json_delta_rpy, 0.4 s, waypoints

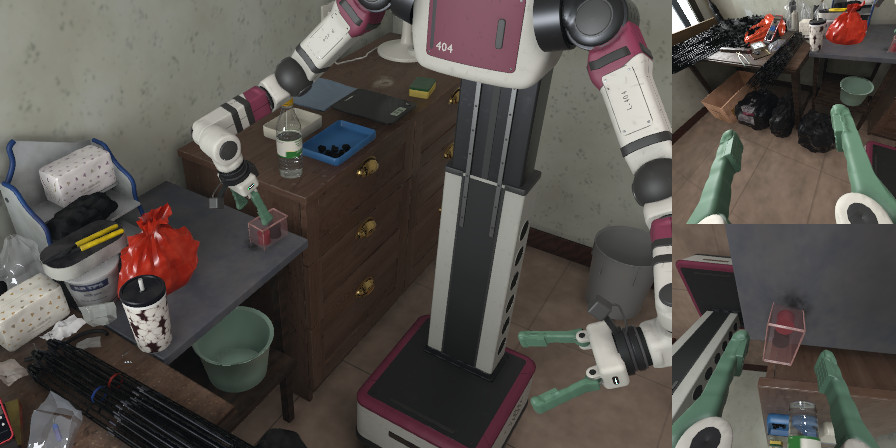R 294 -412 109, -33 4 -94, -17 -98 2, 76. L 503 320 217, 44 -80 -41, -85 -52 11, 100. Camera 1196 454 944, -67 -47 -58, -57 82 -1

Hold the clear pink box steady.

{"right": {"position": {"x": -9.1, "y": -0.2, "z": -19.0}, "rotation": {"roll": 1.6, "pitch": 3.8, "yaw": 3.6}}, "left": {"position": {"x": -0.1, "y": -0.1, "z": 0.2}, "rotation": {"roll": -0.1, "pitch": 0.0, "yaw": 0.0}}}
